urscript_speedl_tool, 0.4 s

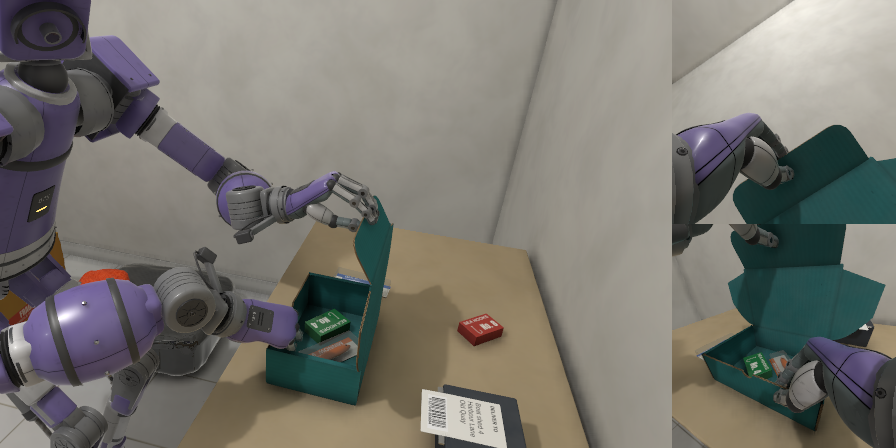R -55 525 612, 8 82 57, 100 -5 -7, 0, tips 16 39 124, 23 52 126, 5 50 124, -12 49 122. L 75 318 651, 89 35 -27, -34 94 11, 1, tips 15 -38 124, 21 -55 125, 4 -54 125, -13 -53 123. Base. Camera 591, 4 45 89, 100 -8 0

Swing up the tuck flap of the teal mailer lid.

speedl(in_tool([0.000, 0.000, 0.000, 0.00, 0.00, 0.00]), a=5) # right
rq_move(255) # right
set_thumb([0.000, 0.000, 0.000]) # right
set_index([0.000, 0.000, 0.000]) # right
set_middle([0.000, 0.000, 0.000]) # right
set_ring([0.000, 0.000, 0.000]) # right
speedl(in_tool([0.003, 0.068, -0.021, 0.49, 0.00, 0.00]), a=5) # left
rq_move(255) # left
set_thumb([0.000, 0.000, 0.000]) # left
set_index([0.000, 0.000, 0.000]) # left
set_middle([0.000, 0.000, 0.000]) # left
set_ring([0.002, 0.003, -0.001]) # left
set_base([0.000, 0.000, 0.000])
